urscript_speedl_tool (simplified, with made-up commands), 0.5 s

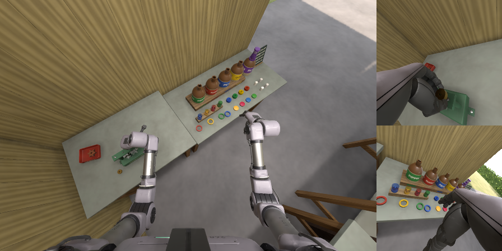R 350 734 299, 0 100 0, 0 0 100, 96, tips 15 -12 123, 26 105 124, 5 106 125, -16 106 122, -40 102 103. L -338 773 187, 0 100 0, 98 0 -18, 22, tips 16 -29 124, 22 -65 125, 5 -65 125, -12 -59 122, -31 -60 110. Base. Camera 954, 0 93 36, 100 0 0

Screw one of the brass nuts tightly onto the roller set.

right: speedl(in_tool([0.000, 0.000, 0.000, 0.00, 0.00, 0.00]), a=5)
right: rq_move(0)
right: set_thumb([0.000, 0.000, 0.000])
right: set_index([0.000, 0.000, 0.000])
right: set_middle([0.000, 0.000, 0.000])
right: set_ring([0.000, 0.000, 0.000])
right: set_little([0.000, 0.000, 0.000])
left: speedl(in_tool([0.001, 0.002, 0.026, 0.00, 0.00, 0.00]), a=5)
left: rq_move(237)
left: set_thumb([0.000, 0.000, 0.000])
left: set_index([0.000, 0.000, 0.000])
left: set_middle([0.000, 0.000, 0.000])
left: set_ring([0.000, 0.000, 0.000])
left: set_little([0.000, 0.000, 0.000])
set_base([0.000, 0.000, 0.000])
